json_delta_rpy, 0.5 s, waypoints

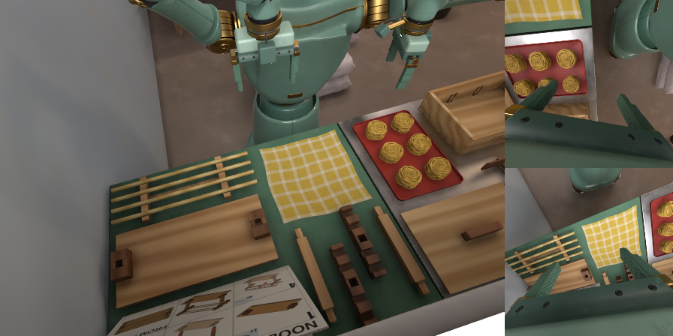R 472 -149 302, 1 -1 -100, 0 100 -1, 110. L 380 229 187, 1 -1 -100, -98 17 -2, 110. Base. Camera 972 -211 731, -54 0 -84, 13 99 -9

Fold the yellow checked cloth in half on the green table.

{"right": {"position": {"x": 0.0, "y": 0.0, "z": -18.0}, "rotation": {"roll": 0.3, "pitch": 0.5, "yaw": -6.0}, "grip": 0.92}, "left": {"position": {"x": 4.4, "y": -12.7, "z": -10.0}, "rotation": {"roll": 0.5, "pitch": -0.1, "yaw": 0.3}, "grip": 0.92}, "base": {"forward": -0.2, "left": 0.5, "turn_left": 0.0}}
